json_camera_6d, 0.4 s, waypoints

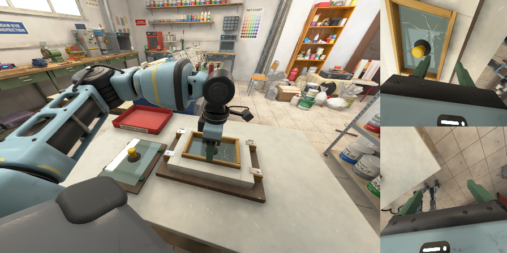R 463 208 105, 0 81 59, 82 34 -47, 110. L 69 76 420, 1 81 59, -26 57 -78, 61. Base. Camera 427, 0 -81 -59
{"right": {"position": [0.463, 0.208, 0.105], "rotation": [0.575, -0.480, 0.663, 0.818, 0.337, -0.466], "gripper": 0.110}, "left": {"position": [0.069, 0.076, 0.420], "rotation": [0.965, 0.151, -0.216, -0.264, 0.570, -0.778], "gripper": 0.061}, "base": [0.000, 0.000, 0.000]}

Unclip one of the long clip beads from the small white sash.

{"right": {"position": [0.463, 0.208, 0.105], "rotation": [0.575, -0.480, 0.663, 0.818, 0.336, -0.466], "gripper": 0.110}, "left": {"position": [0.069, 0.113, 0.447], "rotation": [0.965, 0.151, -0.216, -0.264, 0.570, -0.778], "gripper": 0.032}, "base": [0.000, 0.000, 0.000]}
